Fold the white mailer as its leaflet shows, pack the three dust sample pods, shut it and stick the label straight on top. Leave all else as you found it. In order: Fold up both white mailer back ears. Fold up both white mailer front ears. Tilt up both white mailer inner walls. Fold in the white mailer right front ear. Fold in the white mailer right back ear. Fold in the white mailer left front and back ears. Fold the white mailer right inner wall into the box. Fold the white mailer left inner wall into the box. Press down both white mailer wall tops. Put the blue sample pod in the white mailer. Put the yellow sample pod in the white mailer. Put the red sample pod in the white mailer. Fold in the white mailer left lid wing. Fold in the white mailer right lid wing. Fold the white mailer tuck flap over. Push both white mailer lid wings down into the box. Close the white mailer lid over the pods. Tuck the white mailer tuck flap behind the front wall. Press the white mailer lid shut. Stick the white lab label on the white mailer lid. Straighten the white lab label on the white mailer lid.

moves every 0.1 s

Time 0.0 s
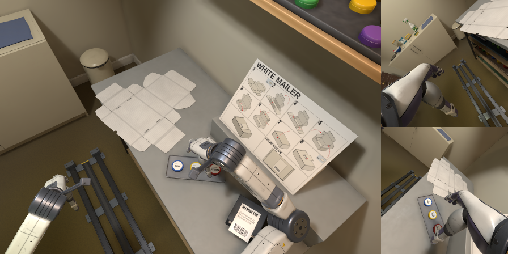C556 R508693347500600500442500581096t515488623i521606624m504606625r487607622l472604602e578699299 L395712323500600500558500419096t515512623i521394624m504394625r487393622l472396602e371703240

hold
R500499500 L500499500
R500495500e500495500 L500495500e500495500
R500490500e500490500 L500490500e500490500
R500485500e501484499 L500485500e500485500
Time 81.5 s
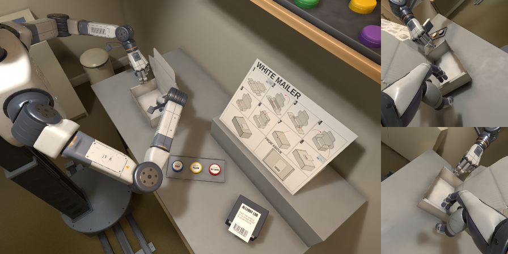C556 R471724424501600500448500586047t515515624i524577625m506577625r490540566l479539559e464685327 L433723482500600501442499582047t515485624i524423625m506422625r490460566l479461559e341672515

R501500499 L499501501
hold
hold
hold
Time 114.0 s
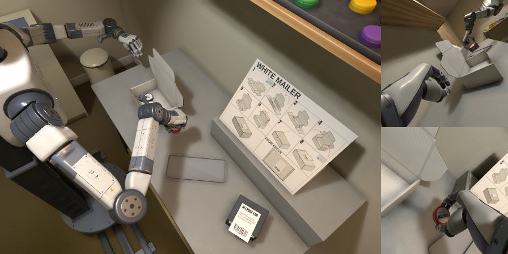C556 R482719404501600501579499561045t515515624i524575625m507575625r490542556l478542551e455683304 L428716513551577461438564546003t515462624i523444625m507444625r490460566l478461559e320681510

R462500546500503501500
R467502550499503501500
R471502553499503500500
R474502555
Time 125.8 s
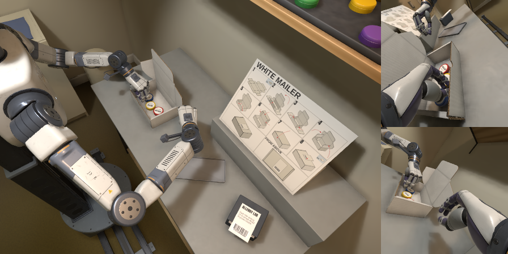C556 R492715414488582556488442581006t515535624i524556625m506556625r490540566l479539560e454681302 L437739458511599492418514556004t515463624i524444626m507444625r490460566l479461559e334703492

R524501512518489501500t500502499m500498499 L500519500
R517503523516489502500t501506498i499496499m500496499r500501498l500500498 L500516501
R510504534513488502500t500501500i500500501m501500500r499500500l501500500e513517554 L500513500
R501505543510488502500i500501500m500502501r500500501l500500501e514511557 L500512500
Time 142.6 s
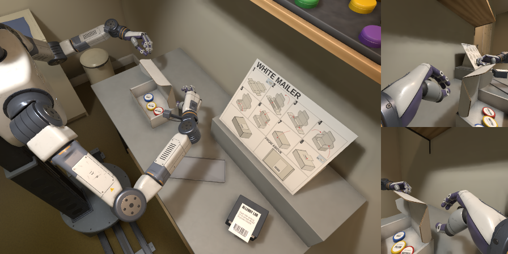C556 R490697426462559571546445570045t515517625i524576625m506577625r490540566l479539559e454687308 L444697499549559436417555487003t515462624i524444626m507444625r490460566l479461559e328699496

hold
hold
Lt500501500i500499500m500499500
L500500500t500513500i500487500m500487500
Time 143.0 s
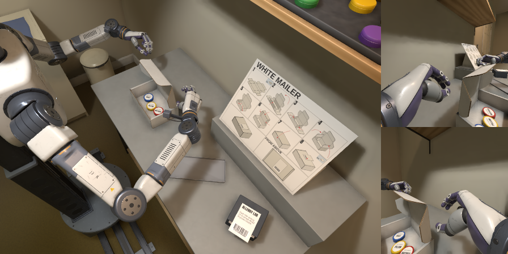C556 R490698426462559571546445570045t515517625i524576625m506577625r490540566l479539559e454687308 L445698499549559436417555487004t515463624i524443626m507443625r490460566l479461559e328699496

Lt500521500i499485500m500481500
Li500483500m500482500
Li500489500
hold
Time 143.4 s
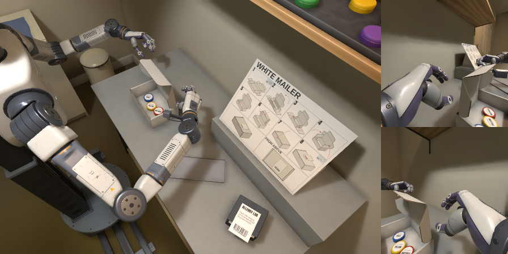C556 R490698426462559571546445570045t515517625i524576625m506577625r490540566l479539559e454687308 L445698499549559436417555487043t515482624i524425626m507424625r490460566l479461559e328699496

hold
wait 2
R497500503 L501501496
R492501508 L502501489
R488501512 L504501483
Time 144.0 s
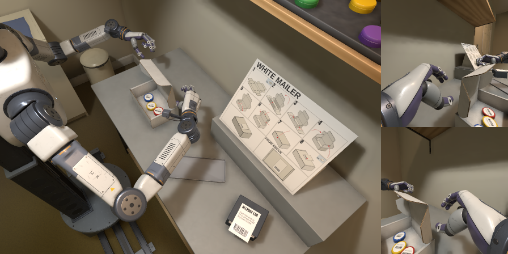C556 R489698428462559571546445570045t515517625i524576625m506577625r490540566l479539559e454687308 L445698497549559436417555487045t515483624i524423626m507424625r490460566l479461559e328700496

R486501513 L504500481
R486500514500499500500 L504501481
R486501514 L504501481
R486501513 L504502481
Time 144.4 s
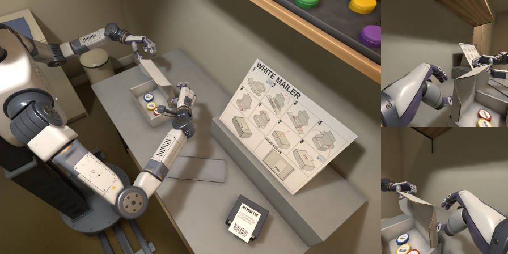C556 R484698433461559571546445570045t515517625i524576625m506577625r490540566l479539559e454688310 L447698490549559436417555487045t515483624i524423626m507424625r490460566l479461559e328701494

R485502512 L505502481
R485502512e503499502 L504502480
R485503511e503499503 L504502481
R487506507 L501505484
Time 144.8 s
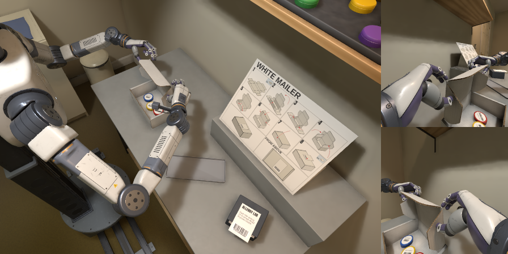C556 R478699437461559571546446570045t515517625i524576625m506577625r490540566l479539559e455688311 L448699483549559436417555487045t514484624i524423626m507424625r490460566l479461559e328703493

R487509500 L495509488
R487512495 L490513490
R487513493 L488513491t502499501
R487514494 L489513491
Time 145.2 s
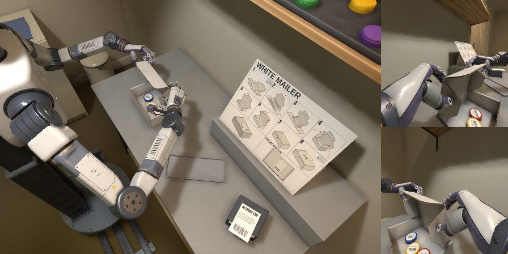C556 R474703436461559571546446570045t515517625i524577625m506577625r490540566l479539559e452690309 L446703479549559436417554487045t514483624i524423626m507424625r490460566l479461559e325705490

R488515494 L490514492
R489515495 L490516492
R490516495 L491517493500500501500t501500500
R491517495 L491517493
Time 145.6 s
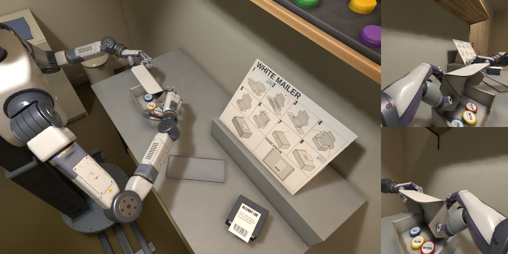C556 R469708434461559571546445570045t515517625i524577626m506577625r490540566l479539559e448693307 L442708476549559436417554487044t515482625i524423626m507424625r490460566l479461559e320707487

R491517494 L491517494t501501499
R492518495 L492517495i500501499
R493518496t501500499 L494517496
R494519497i500498499 L495519496
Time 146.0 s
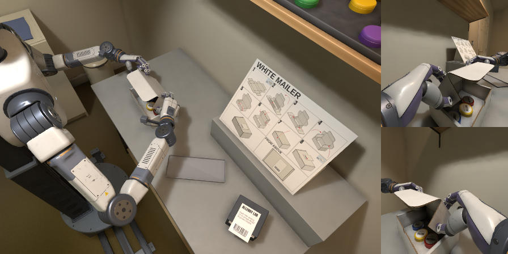C556 R466714432461559571546445570045t515517624i524578626m506577625r490540566l479539559e443696306 L439714474549560436417554487045t516483624i524423625m507424625r490460566l479461559e317708484

R495519497e490508501 L495519497
R496515498t501500500i500497500 L496515497i500501500
Rt501501500i500499500 L498508498t500500501
Rt501507500i500498500m500497500r500500499l500500499 L500503499
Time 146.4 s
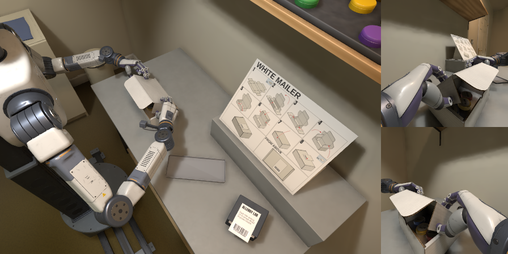C556 R465720431461559571546445570046t515516624i524577625m506578625r490540566l479539559e440699306 L437720473549559436417554487046t515484624i524423625m507423625r490460566l479461559e316710481

Rt501512499i499495500m500494499r500500497l500500497
Rt501514499i499494500m500493499l501500497 Lt500499500m499501500
Rt501510499r500500497 Lt500498500
Rt501508499i500494499m499493499r500500497l501501498
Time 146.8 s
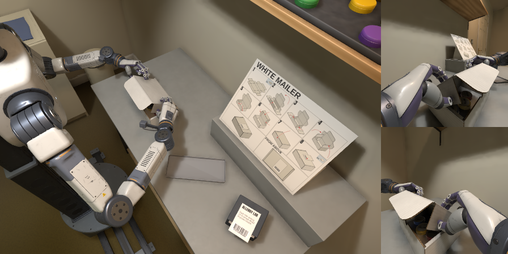C556 R465720431461559571546445570034t515526623i524574625m507575625r490540563l479539557e440699306 L437720473549560436417554487046t515485625i524424625m506423625r490460566l479461559e316710481

R500501500t501503499i500495499l500500498 L501497503t501504500i500494501m500495500
Rt501501500i500497500m500495500r500500497l500500498 L501490512501499501500t501505499m500494499
Rt501498501i500499500m500497500l500500498 L500484516503496503500t501505499i500495500
Rt501497501m500498500r499501499l500501499 L497482510506492507500t501503499m500498500
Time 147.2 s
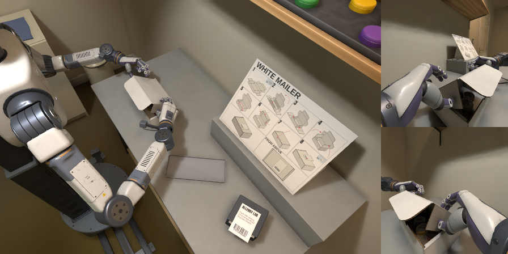C556 R465720431461559571545445570032t515526623i524573625m507574625r491540560l479540554e440699306 L437717477549561438416553486056t515489624i524418626m506417625r490460566l479461559e316708484

L494484499509489511500t500501500
Rt500497500i499500500m500499500r500501501l500500502 L492484493511488513500t500499500
Rr500500502 L493485491511488513500
Rr500500503l500499503 L494486491511488513500
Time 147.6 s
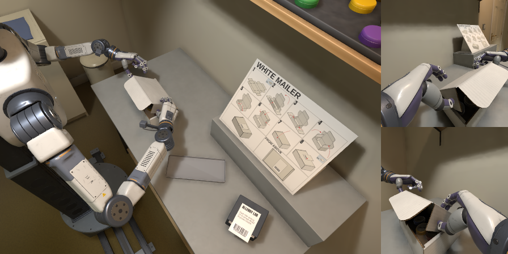C556 R465720431461559571545445570035t514523624i523573625m507574626r490541560l478540555e440699306 L435712476546576453411541480057t515489624i524418625m506417625r490460566l479461559e310700493

Rt501498500 L494487491511487513500
Rr500500502 L494486492511486513500
Rr500500502l501500501 L494487492511486513500
L494487492511487513500
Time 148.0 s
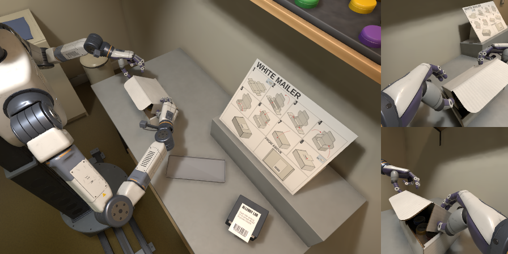C556 R465720431461559571546445570037t514521624i523573625m507574626r490540563l478540557e440699306 L432707473538588472410529469056t515489624i524418625m506417625r490460566l479461559e315703490

Rl501500501 L495487491511487513500
L495487491511487514500
L496488490511487514500
L497489488511487515500
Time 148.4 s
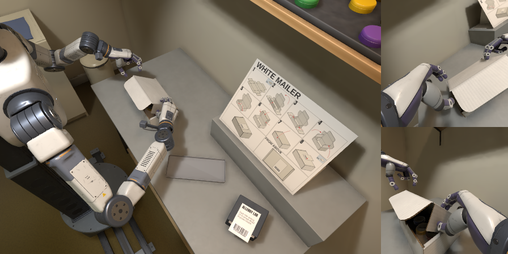C556 R465720431461559571546445570037t514521624i523573625m507574626r490540564l479540558e440699306 L429703470525596490412519457056t515489624i524418625m506417625r490460566l479461559e329706489

Ri501500500 L502492483510488515500
L510497474508490515500
Rr500500501 L519503465504493514500
L528510457500497512500
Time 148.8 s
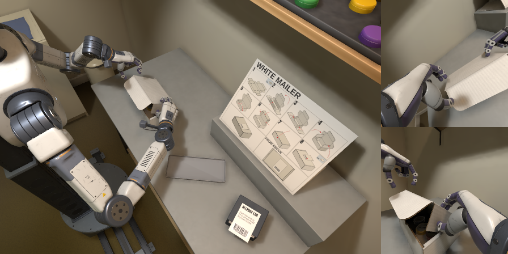C556 R465720431461559571546445570038t515521624i524574625m507574626r490540564l479540558e440699306 L432701462508600503416508446056t515489624i524418625m506417625r490460566l479461559e352706484

L530515458497499509500e546495477
L524519469497500507500e529492491
L515520483497500505500e514490504
L507520494497501504500e503493508
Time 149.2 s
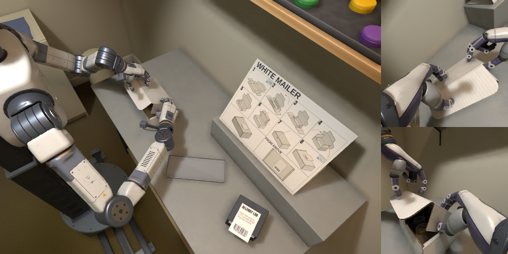C556 R465720431461559571546445570038t515521624i524574625m507575626r490540565l479540558e440699306 L441708450497600499417497445056t515489624i524418625m506417625r490460566l479461559e365703479

L503516499497501503500e497497507
L501510501
hold
hold
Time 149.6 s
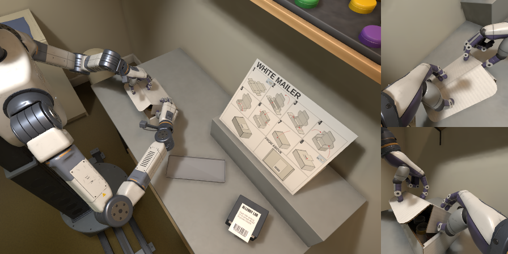C556 R465720431461559571545445570038t514520624i524573625m507573626r490540565l479540558e440699306 L441711449495600497416494446057t515490624i524418625m506417625r490460566l479461559e365702481

Lt500498501m501501500
Rl500500501
R508494498500499499500t501497501i500504500m500504500
R517488495499498498500t501488501i500513501m500513500
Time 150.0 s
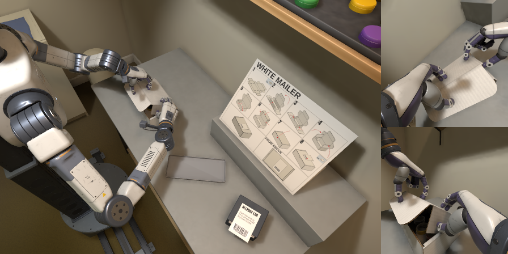C556 R465720431461559571545445571040t514519624i524574625m507574625r490540565l479540559e440699306 L441711449495600497416494446057t515490625i524418625m507417625r490460566l479461559e365702481

R524485496497494495500t501480500i500520500m500521500r500500501l500499501 Lt500498500
R525489501494490492500t500482500i499518500m499518500 Lt500500499
R523493506492486489500 Lt500496499i500503500m500502500r500500499
R521494508491485488500 Lt500493500i500504500m499504500r500500497l500500498
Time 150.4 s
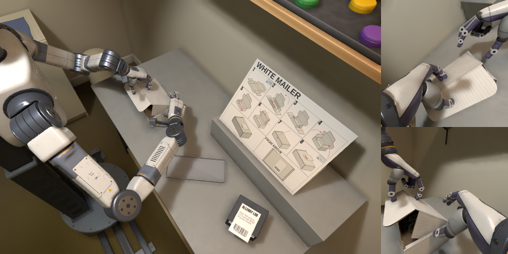C556 R474715430460567562531446578080t515499625i524595626m506594626r490540566l479539560e449694310 L441712449495600497416494446057t515489624i524418625m507417625r490460566l479461559e365702481

R520495508491484488500 Ll501500497
R519495508491484488500 Lt500494500i500504500m500505500r500500497
R519495508491484487500 Lt500497500m500504500r500500497l501499498
R519495508491485487500 Lt500499500i500502500m500503500l500499498
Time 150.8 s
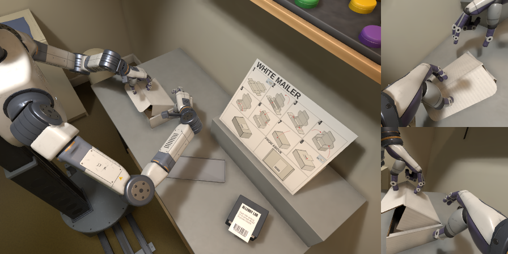C556 R482714433460580545505453588082t515498625i523596626m506595626r490540566l479539560e459689321 L441712449495600497416494446050t515485625i524422625m506419625r490460563l479461556e365702481

R519495508491485487500 Lr500499498
R518495508491485488500 Lt500501500r500499500
R517496509491484488500 Li499500500m500501500l500500501
R517497509491484488500 Lr500500502l500501502
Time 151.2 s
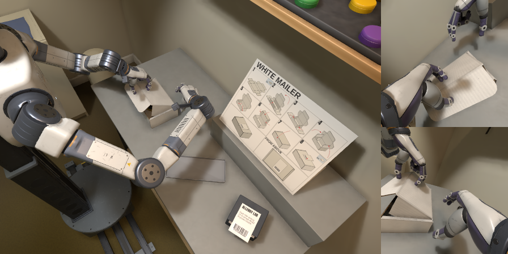C556 R489713435467590528480464591082t515498625i523596626m506595626r490540566l479539560e467683334 L441712449495600497416494446050t515486625i524422625m506419625r490459561l479460555e364702481

R515500511491484487500 Lt500501500
R512504514491485487500
R502515522492487489500 Li500499500r500500501l500500501
R491527530494491492500e501497536
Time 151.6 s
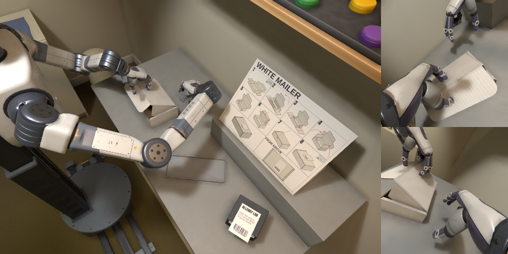C556 R493715440478597512458479588082t515498625i523596626m506595626r490540566l479539560e471677348 L441712449495600497416494446051t515487625i523422625m506419625r490459563l478461557e364702481

R480536534497495496500 Lr500500501
R474540534499498498500 Ll501500501
R473538528
R474535522
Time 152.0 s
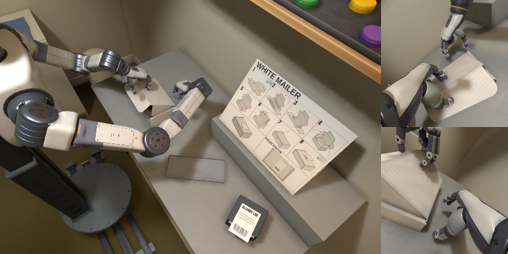C556 R485729452481598508453483587082t515498625i523596626m506595626r490540566l479539560e468682359 L441712449495600497416494446052t515487625i523421625m506419625r490460564l479461558e365703481

R479524512 Lr500500501
R481515504
R488506499
hold
